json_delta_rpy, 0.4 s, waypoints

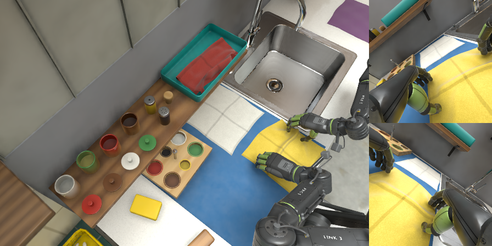R 379 -90 22, 21 11 -97, 98 -1 21, 50, tips 15 15 124, 21 78 125, 4 81 125, -12 80 122, -28 82 110. L 397 92 24, 21 -9 -97, -98 1 -21, 63, tips 15 -4 124, 21 -81 125, 4 -82 125, -12 -79 122, -27 -82 109. Base. Camera 428 584 1038, 29 -38 -88, -79 -61 0

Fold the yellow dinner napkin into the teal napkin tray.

{"right": {"position": {"x": 11.5, "y": -0.6, "z": -2.2}, "rotation": {"roll": 0.1, "pitch": -1.6, "yaw": -0.5}, "grip": 0.46, "thumb": {"thumb_x": 0.0, "thumb_y": -3.0, "thumb_z": 0.0}, "index": {"index_x": 0.0, "index_y": 3.0, "index_z": 0.0}, "middle": {"middle_x": 0.0, "middle_y": 1.0, "middle_z": 0.0}, "ring": {"ring_x": 0.0, "ring_y": 2.0, "ring_z": 0.0}, "little": {"little_x": 0.0, "little_y": 2.0, "little_z": 0.0}}, "left": {"position": {"x": 13.1, "y": 1.2, "z": -3.8}, "rotation": {"roll": -0.1, "pitch": -2.2, "yaw": 0.2}, "grip": 0.48, "thumb": {"thumb_x": 0.7, "thumb_y": -12.9, "thumb_z": -0.2}, "index": {"index_x": 0.0, "index_y": 6.9, "index_z": -0.8}, "middle": {"middle_x": 0.2, "middle_y": 3.2, "middle_z": -1.0}, "ring": {"ring_x": 0.0, "ring_y": 4.7, "ring_z": 0.0}, "little": {"little_x": 0.0, "little_y": 4.8, "little_z": 0.0}}, "base": {"forward": 0.1, "left": 0.0, "turn_left": 0.0}}
